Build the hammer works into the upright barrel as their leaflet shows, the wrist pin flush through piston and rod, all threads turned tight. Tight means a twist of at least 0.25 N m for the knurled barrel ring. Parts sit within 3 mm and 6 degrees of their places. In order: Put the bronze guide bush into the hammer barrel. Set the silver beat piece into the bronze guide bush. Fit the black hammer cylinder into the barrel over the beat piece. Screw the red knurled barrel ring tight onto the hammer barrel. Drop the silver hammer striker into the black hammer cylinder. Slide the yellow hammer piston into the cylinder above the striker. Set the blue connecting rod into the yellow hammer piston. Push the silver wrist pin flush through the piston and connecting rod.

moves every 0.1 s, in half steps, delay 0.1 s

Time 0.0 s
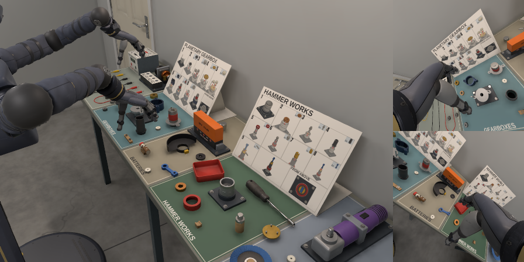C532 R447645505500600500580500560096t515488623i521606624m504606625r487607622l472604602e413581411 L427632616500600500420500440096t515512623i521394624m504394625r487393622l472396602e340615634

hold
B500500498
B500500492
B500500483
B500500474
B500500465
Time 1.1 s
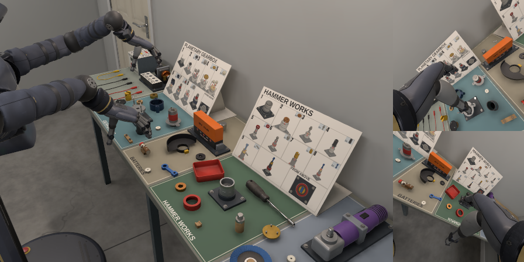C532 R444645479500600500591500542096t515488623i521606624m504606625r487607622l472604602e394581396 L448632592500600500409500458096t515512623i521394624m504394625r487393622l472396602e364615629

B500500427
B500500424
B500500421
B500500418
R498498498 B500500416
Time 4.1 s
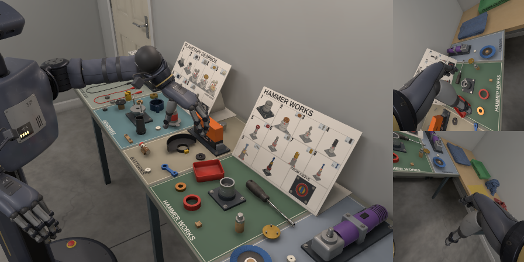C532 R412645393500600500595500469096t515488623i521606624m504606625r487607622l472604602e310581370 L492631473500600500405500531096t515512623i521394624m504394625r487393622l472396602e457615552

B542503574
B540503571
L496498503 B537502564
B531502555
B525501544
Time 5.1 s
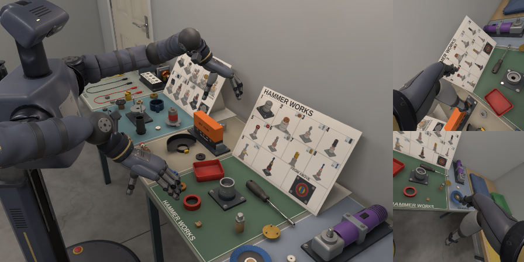C532 R470645419500600500600500502096t515488623i521606624m504606625r487607622l472604602e388581363 L519632521500600500400500498096t515512623i521394624m504394625r487393622l472396602e459615586

hold
L502502502
hold
R500500500
hold
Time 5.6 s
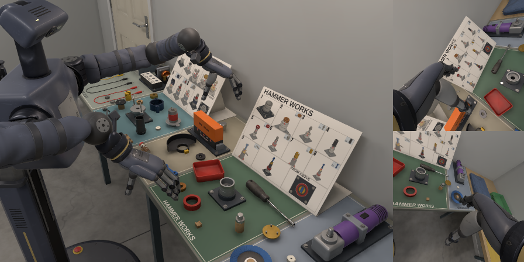C532 R470645419500600500600500502096t515488623i521606624m504606625r487607622l472604602e388581363 L519632521500600500400500498096t515512623i521394624m504394625r487393622l472396602e459615586

hold
hold
hold
hold
Ri501500500m501500500r500484501l500495502
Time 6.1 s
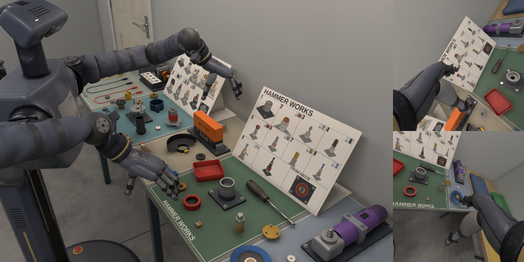C532 R470645419500600500600500502096t515488623i521606624m504606625r487607622l472604602e388581363 L519632521500600500400500498096t515512623i521394624m504394625r487393622l472396602e459615586

Ri502500500r500456492l502471507
Ri502500500m502500500r502439465l506443491
Rr503455448l507443463
Rl504470455
Rl500494469
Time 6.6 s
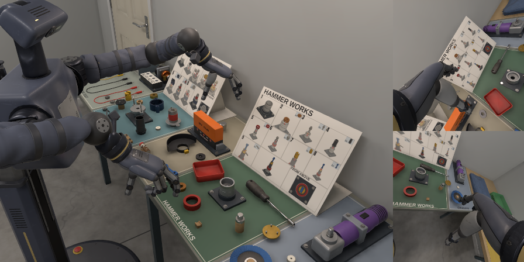C532 R470645419500600500600500502096t515488623i523606624m506606625r490540573l479538572e388581363 L519632521500600500400500498096t515512623i521394624m504394625r487393622l472396602e459615586

Rl500500490
Rr500500496l501500496
hold
R503500495502502500500r500500498
R506500489506504499500r500500499
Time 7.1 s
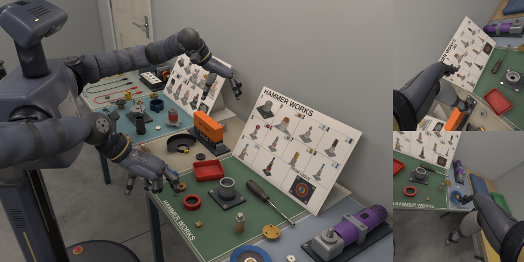C532 R470645418500600500600500502096t515488623i523606624m506606625r490540567l479539560e388581363 L519632521500600500400500498096t515512623i521394624m504394625r487393622l472396602e459615586

R509500484509508496500e491536483
R513502481511510496500e494550479
R516508479514510497500e496560476
R521512480518510497500e498568478
R526516485520510496500e502576477
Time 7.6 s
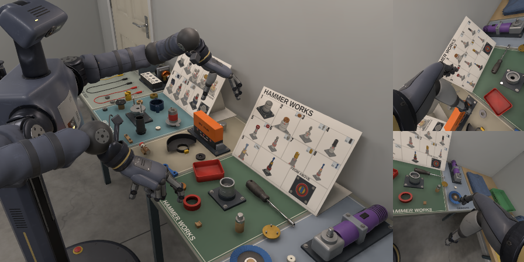C532 R474646414503599511600498494096t515488623i523606624m506606625r490540566l479539560e386591358 L519632521500600500400500498096t515512623i521394624m504394625r487393622l472396602e459615586

R529522493520508498500e517586481
R533528504520504500500e530592484
R538532519518500501500e547594489
R543532537519496503500e558594497
R546532552515492503500e574586506
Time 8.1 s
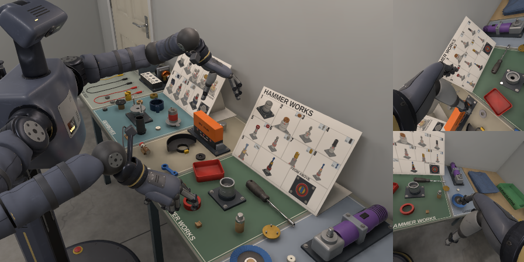C532 R482653416504596529599499490096t515488623i523606624m506606625r490540566l479539560e392614354 L519632521500600500400500498096t515512623i521394624m504394625r487393622l472396602e459615586

R547530569511488502500e587570518
R549524587506484501500e597558527
R544520596502480502500e605544539
R541514602496476501500e608526547
R536508605490476500500e607508551
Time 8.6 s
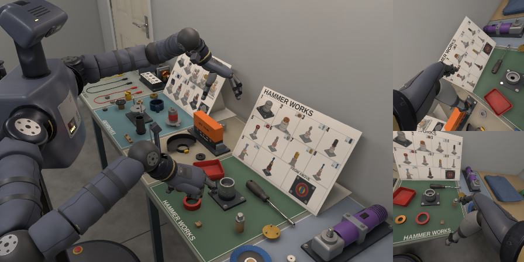C532 R495660438496593536600502505096t515488623i523606624m506606625r490540566l479539560e416632359 L519631521500600500400500498096t515512623i521394624m504394625r487393622l472396602e459615586

R529504602485476497500e602492556
R524500595483478495500e592478558
R520498586480478493500e582468558
R516494574478480492500e572464558
R512494563478484492500e559462552
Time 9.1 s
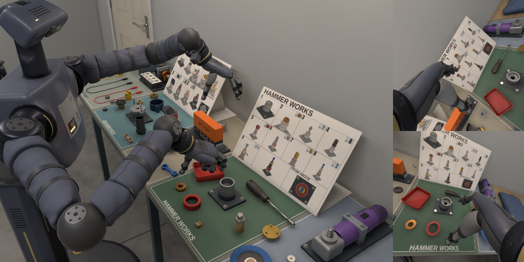C532 R502661462493598519597502526096t515488623i523606624m506606625r490540566l479539560e442629374 L519632521500600500400500498096t515512623i521394624m504394625r487393622l472396602e459615586

R510494551480488491500e548462548
R509494539482490491500e539462544
R507494529484492493500e529470535
R506494519489494494500e519480523
R502498510e508488513
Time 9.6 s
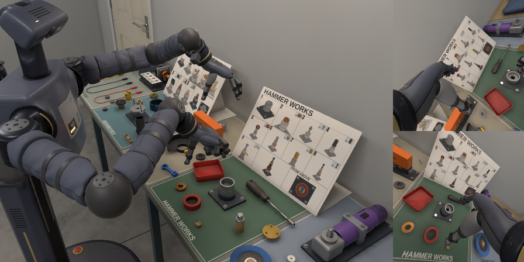C532 R505659473500600501593500536096t515488623i523606624m506606625r490540566l479539560e455619388 L519631521500600500400500498096t515512623i521394624m504394625r487393622l472396602e459615586

hold
R500500500500500500500
hold
hold
R482508513500508500500t500504501i500493501m500496500
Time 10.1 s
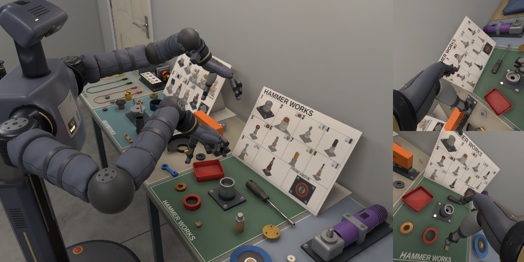C532 R505659474500600500593500536096t515488623i523606624m506606625r490540566l479539560e455618388 L519632521500600500400500498096t515512623i521394624m504394625r487393622l472396602e459615586

R463518529500518500500t500512501i500485501m500488500
R445528545500524500500i501486501m500488500
R438534550500530500500t500513500i501489500m500488500
R437544552500532500500t500512500i500489500m500488500
R440554550500534500500t500513500i500489500m500488500
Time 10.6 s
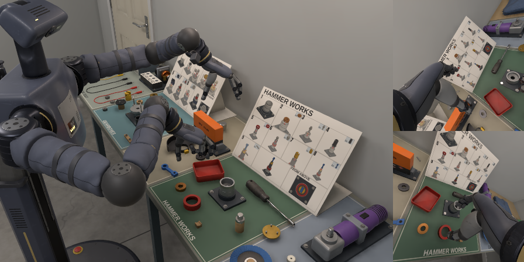C532 R493666483500600500599500517071t515503624i524587626m506591625r490540566l479539560e460621396 L519632521500600500400500498096t515512623i521394624m504394625r487393622l472396602e459615586

R452568539498534500500t500506500i500496500m500490500e528538574
R465580529498534500500t500504500i500497500m500495500e520544565
R479586516500532500500t500503500m500497500e510550553
R489582508500530500500t500513499i499492499m500494499r500501499l500500499e503552538
R496566503500524500500t500502500i500499500m500499500e499544527
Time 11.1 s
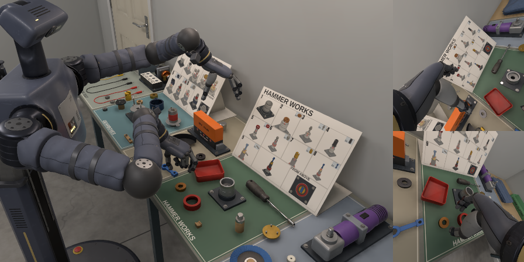C532 R483686491500600500599500487050t515514624i524578626m506579625r490540566l479539560e466631413 L519632521500600500400500498096t515512623i521394624m504394625r487393622l472396602e459615586

R498550500500518500500e497534519
R500528498
R500508500
Rr500500501l500500501
hold
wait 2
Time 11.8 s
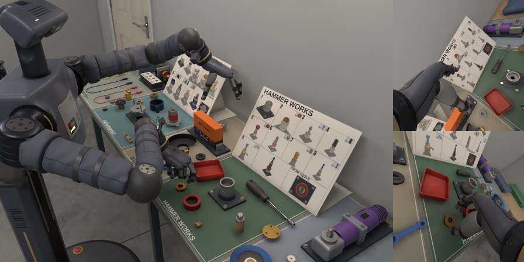C532 R483694491500600500597500476048t515515624i524578626m506578625r490541566l479539560e466639417 L519632521500600500400500498096t515512623i521394624m504394625r487393622l472396602e459615586

R500502500
R498508500
R498512500502502502500
R498512500
R500510500500500500500
R500510500
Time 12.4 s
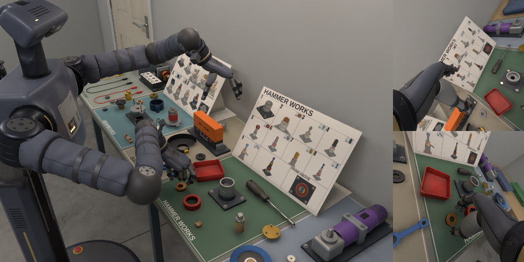C532 R483697492499600501597501475048t515515624i524578626m506578625r490541566l479539560e465640417 L519632521500600500400500498096t515512623i521394624m504394625r487393622l472396602e459615586

R500512500
R500512500
R500512500
R500510500
R500510500
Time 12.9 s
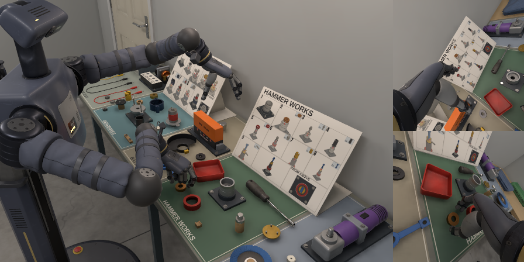C532 R483700491500600500597500476048t515515624i524578626m506578625r490541566l479539560e465642417 L519632521500600500400500498096t515512623i521394624m504394625r487393622l472396602e459615586

R500512500
R500512500
R500510500
R500510500
R498512500
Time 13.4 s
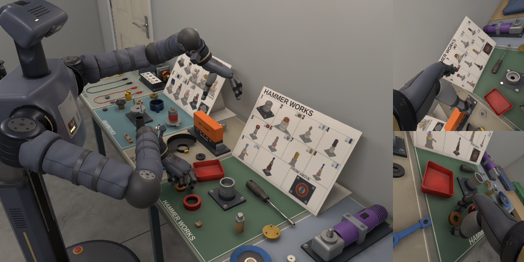C532 R483703492500600500597500476048t515515624i524578626m506578625r490541566l479539560e465643418 L519632521500600500400500498096t515512623i521394624m504394625r487393622l472396602e459615586

R498512500
R500512500
R500500500i500501500 B500500500
hold
hold
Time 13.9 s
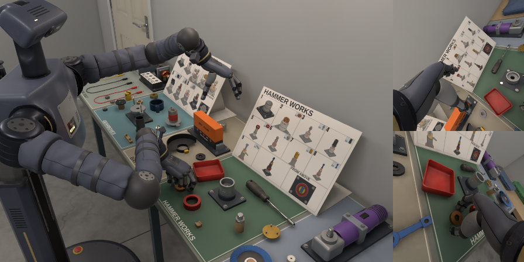C532 R483704492500600500597500476048t515515624i524578626m506578625r490541566l479539560e464644418 L519632521500600500400500498096t515512623i521394624m504394625r487393622l472396602e459615586

R500500498
hold
hold
Rt500501500i500499500m500499500
R500498500t500506500i500497500m500497500r500500499l500500499
Rt501512498i500494499m500494498r500500497l500500497
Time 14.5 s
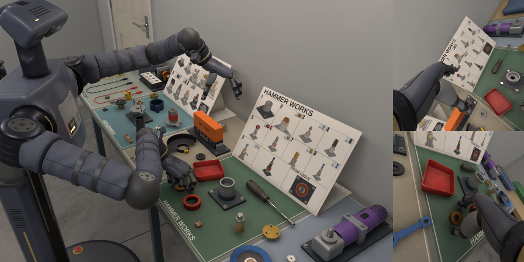C532 R483704491500600500597500476047t515516624i524578626m506578625r490541566l479539560e464644418 L519632521500600500400500498096t515512623i521394624m504394625r487393622l472396602e459615586

Rt501520496i499490498m500491497l501500497
Rt501519495i499490498m500490497r500500497l501501497
Rt501516496i499490498m500490498r500500497l501501497
hold
Rt501517496i499490498m500490498r500500497l500500498
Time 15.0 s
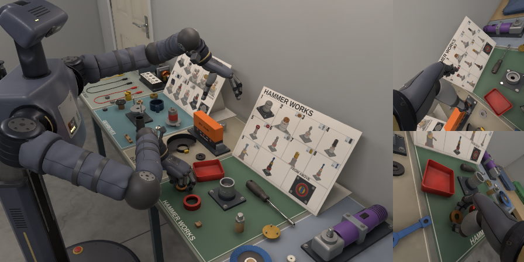C532 R483704491500600500597500476032t516525623i523572625m506572624r490541562l479540555e464644418 L519632521500600500400500498096t515512623i521394624m504394625r487393622l472396602e459615586

Rl500500498
Rr500500497l500500498
hold
Ri499491499r499501498l500501498
R500496500
R500474500
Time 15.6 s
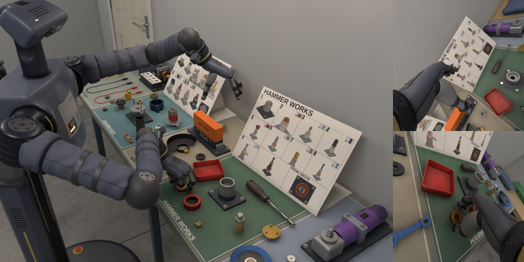C532 R483704491500600500597500476032t516525624i524571625m506572624r490541558l479540552e464644418 L519632521500600500400500498096t515512623i521394624m504394625r487393622l472396602e459615586

R500446500i499491498r500501499l500501499
R500422500500488500500
R500408500500476500500e510438476
R507402497500468500500r500501499
R523404492500466500500
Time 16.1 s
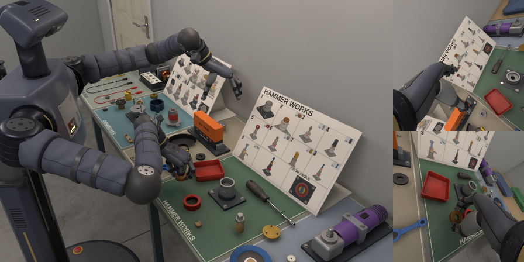C532 R483686491500600500599500487032t516525624i524571625m506572625r490542556l478542551e466632413 L519632521500600500400500498096t515512623i521394624m504394625r487393622l472396602e459615586

R550424483500466500500
R575448476500466500500
R590472471500466500500
R596488468500466500500e482484459
R598498468500466500500e483492464
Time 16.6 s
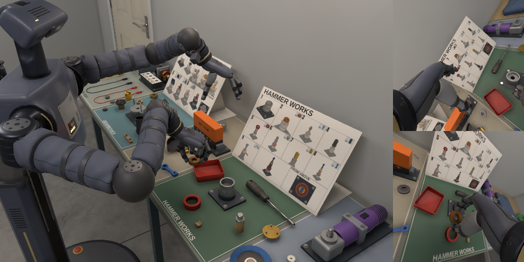C532 R500671486499600500598501518032t516525624i524571625m506572625r490543556l478542551e462624400 L519632521500600500400500498096t515512623i521394624m504394625r487393622l472396602e459615586

R598504468502468498500e487502476
R586524472502470498500e491514485
R569542477500470500500e498520498
R540550486500476500500e498522500
R515550495500482498500
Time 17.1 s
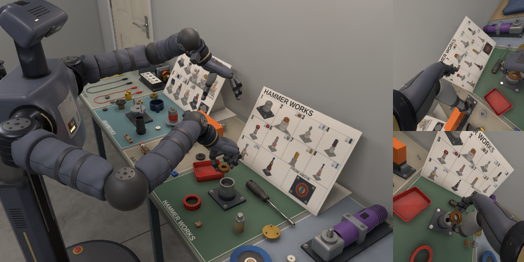C532 R521675479499600500590501544032t516525624i524571625m506572625r490543556l478542551e460626397 L519632521500600500400500498096t515512623i521394624m504394625r487393622l472396602e459615586

R502532500500490498500
hold
R498500500
hold
hold
hold
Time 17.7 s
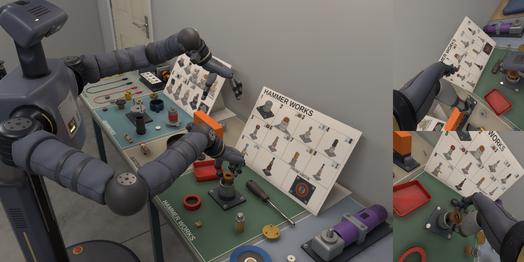C532 R523682478500600500586500551032t516525624i524571625m506572625r490543556l478542551e460629397 L519632521500600500400500498096t515512623i521394624m504394625r487393622l472396602e459615586

R496510501
R494520503
R494522503500500502500
R498518500
hold
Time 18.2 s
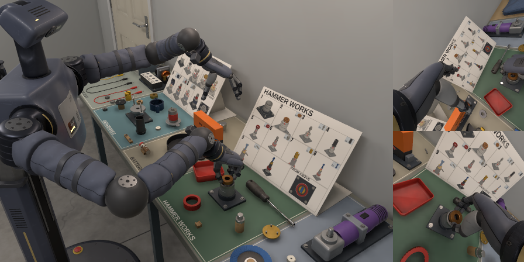C532 R522686479499600500586501551032t516525624i524571625m506572625r490543556l478542551e460631397 L519632521500600500400500498096t515512623i521394624m504394625r487393622l472396602e459615586

hold
R498500500
hold
Rt501514497i499493499m500493498
Rt500505499i500498499m500498499
R500502500t500499500i500501500m500501500
Rt500498500i500502500m500502500
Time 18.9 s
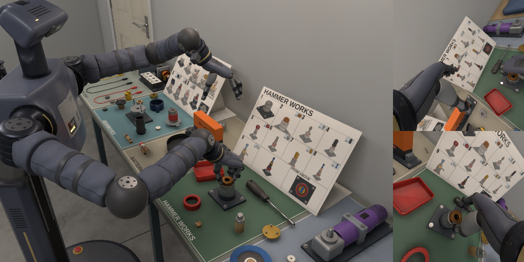C532 R522687479500600500586500551033t516524624i524572625m506572625r490543556l478542551e460631397 L519632521500600500400500498096t515512623i521394624m504394625r487393622l472396602e459615586

Rt500497500i500503500m500504500
Rt500497500i500505500m500505501
Rt500495500m500507501r500500503l500499504
Rt500495500i500503500m500507501r500499504l500499503
R500496500t500499500i500499500m500502501r500497505l501498505
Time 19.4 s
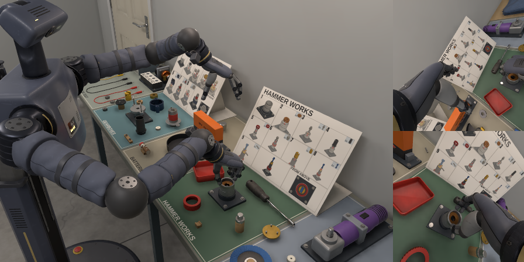C532 R522687479500600500586500551043t515519624i524577625m506576625r490543557l478541551e460631397 L519632521500600500400500498096t515512623i521394624m504394625r487393622l472396602e459615586

R500472498i500499500m500497500r500498505l500500503
R500446490t500501500r500499505l500500503
R506434468r500501503l500500502
R512438443r500500502
R518456419502500500500r500500502l500500501e473472452
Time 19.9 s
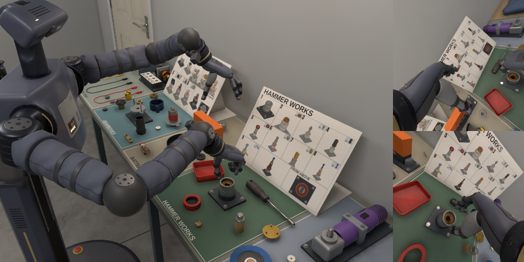C532 R523678476500600500586501551044t515518624i524577625m506577625r490540564l478540557e459627395 L519632521500600500400500498096t515512623i521394624m504394625r487393622l472396602e459615586

R521478405l500500501
R522492398
R521504403
R519526415l501499501
R514546434
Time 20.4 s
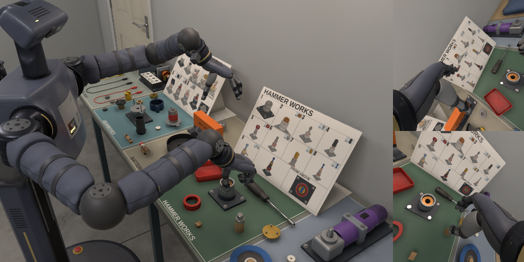C532 R528672452500600501586500551044t515518624i524577625m506576625r490540566l478540558e450624382 L519632521500600500400500498096t515512623i521394624m504394625r487393622l472396602e459615586

R509552462
R503546485
R500528498500498498500
hold
hold
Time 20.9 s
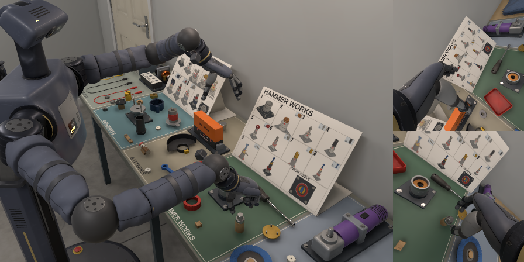C532 R530683443500600501586499552044t515518624i524577625m506576625r490540566l479539559e447630379 L519632521500600500400500498096t515512623i521394624m504394625r487393622l472396602e459615586

hold
R500516500498502502500e500500502
R498534498e503502504
R498544498e501514504
R500544500e498516502
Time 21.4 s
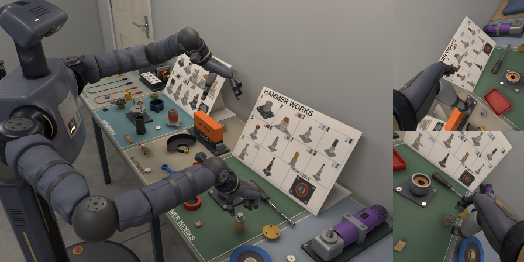C532 R530686442499600500586501551044t515518624i524577625m506576625r490540566l479539559e447630380 L519631521500600500400500498096t515512623i521394624m504394625r487393622l472396602e459615586

R500538500e501514504
R498530500
hold
R500504500
R500500500
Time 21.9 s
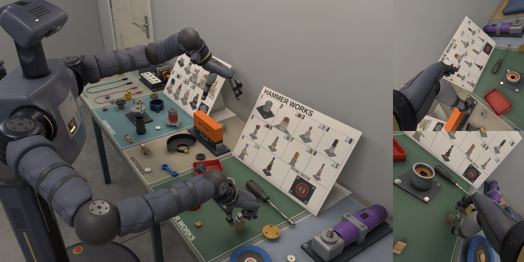C532 R530695442499600500586501551044t515518624i524577625m506576625r490540566l479539559e447633381 L519632521500600500400500498096t515512623i521394624m504394625r487393622l472396602e459615586

Rt500504500i500495500m500495500
hold
Ri500495500m500495500
Rt500503500i500495500m500495500
Rt499503500i500495500m500496500
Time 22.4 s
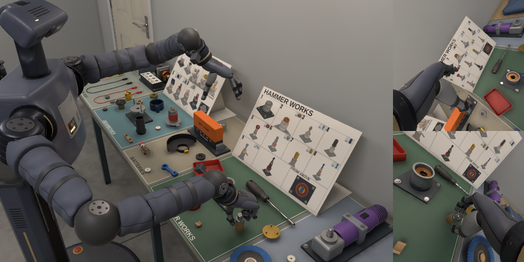C532 R530695442499600500586500551033t516522624i524570625m506570625r490540566l479539559e447633381 L519632521500600500400500498096t515512623i521394624m504394625r487393622l472396602e459615586

Ri500495500m500495500
Rt500503500i500495500m500495500
Rt500503500i500495500m500495500
Rt500503500i499500500m501500500
Rt500503501i500501500m500501500
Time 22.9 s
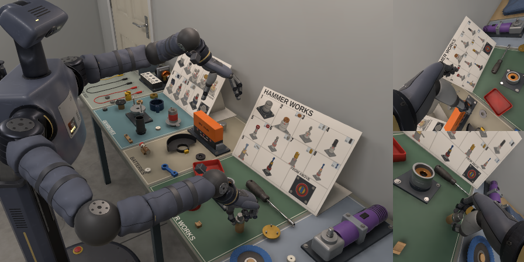C532 R530695442500600500586500551024t515525624i524564626m506565626r490540566l479539559e447633381 L519632521500600500400500498096t515512623i521394624m504394625r487393622l472396602e459615586

Rt500503500i499496499m500497499
Rt501513497i499490498m499491497r500500497l500500498
Rt502523492i498485496m499486495
Rt503526490i498485495m500486494r500500497l501500497
Rt502527490i498484495m500485494r500500497
Rr500500497l501501498
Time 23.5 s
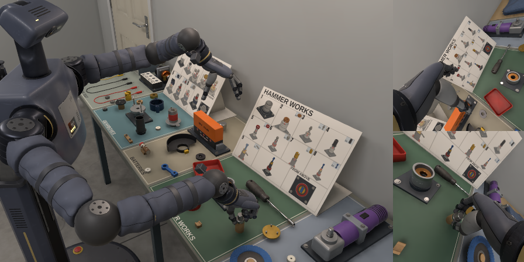C532 R530695442500600500586500551020t515529624i524563626m506564625r490540563l479539557e448633381 L519632521500600500400500498096t515512623i521394624m504394625r487393622l472396602e459615586

Rm499484494r500500497l500500498
Rt503526490r500500497l500500498
hold
R498486498r500501497l500501498
R500458500
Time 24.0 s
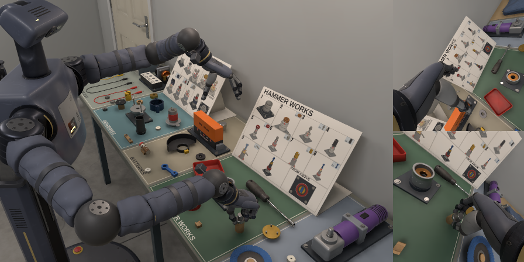C532 R530695442500600500586500551019t515529624i525562626m506563626r491540559l479539554e447633381 L519632521500600500400500498096t515512623i521394624m504394625r487393622l472396602e459615586

R500426500
R500400500r499501499l500501499
R498392509
R495396527
R490416555r500501499l500501499e522460520
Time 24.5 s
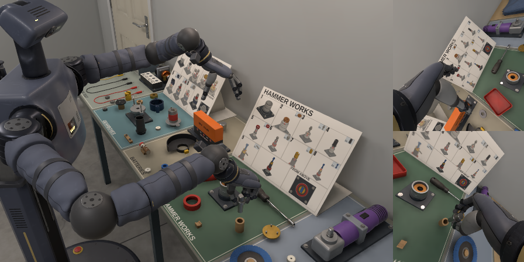C532 R529674443500600500586500551019t515529624i525561626m505563626r490541557l478541552e447626379 L519631521500600500400500498096t515512623i521394624m504394625r487393622l472396602e459615586

R485444584e531470533
R480472601e537484544
R477490608e540490552
R481506603
R482530591
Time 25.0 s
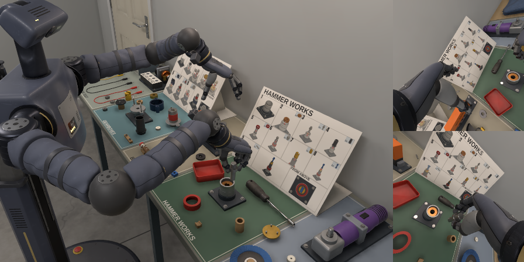C532 R525663467500600500586500551019t515529624i525561626m505563626r490542556l478542551e455620388 L519632521500600500400500498096t515512623i521394624m504394625r487393622l472396602e459615586

R488544565
R492552534
R496540511
R498520500
hold
